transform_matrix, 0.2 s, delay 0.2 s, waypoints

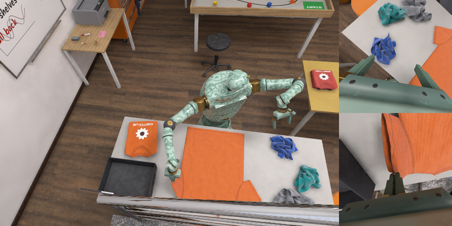R 543 -633 133, 23 -14 -96, 49 87 -1, 3. L 477 250 294, 47 -1 -88, 1 -100 1, 110. Base. Camera 994 -656 1766, -53 10 -85, 32 94 -9
right matrix: -0.839 0.492 0.230 0.543 0.473 0.870 -0.137 -0.633 -0.268 -0.006 -0.963 0.133; gripper: 0.003
left matrix: 0.883 0.006 0.470 0.477 0.010 -1.000 -0.007 0.250 0.470 0.011 -0.883 0.294; gripper: 0.110
base: 0.000 0.000 0.000

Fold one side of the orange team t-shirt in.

right matrix: -0.842 0.490 0.225 0.569 0.471 0.872 -0.137 -0.586 -0.263 -0.009 -0.965 0.164; gripper: 0.002
left matrix: 0.886 0.012 0.463 0.477 0.019 -1.000 -0.011 0.250 0.463 0.019 -0.886 0.293
base: 0.000 0.000 -0.001
